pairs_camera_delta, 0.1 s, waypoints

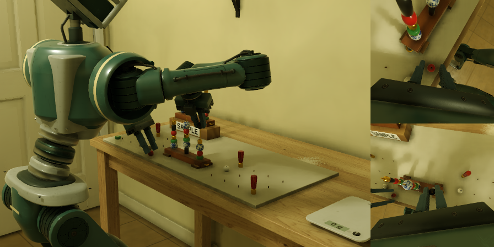R 49 0 1643, 22 71 66, 91 10 -41, 15. L -122 88 1769, 43 90 -2, -52 23 -82, 36. Base. Camera 590, -1 -96 -26

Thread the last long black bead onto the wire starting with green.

R: position x=+0 y=+12 z=+4 rotation rx=+0.0 ry=-0.4 rz=-0.1 grip=-4 | L: position x=+0 y=+4 z=+1 rotation rx=+0.0 ry=-0.2 rz=-0.3 | base forward=+0 left=+0 turn_left=+0.0
